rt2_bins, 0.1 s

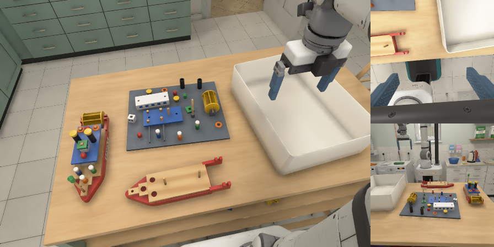R 384 -153 409, 0 0 -100, 0 -100 0, 110. Base. Camera 49 156 796, 60 -8 -79, -18 -98 -5

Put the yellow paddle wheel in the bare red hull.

0 134 130 122 128 128 128 0 128 128 128
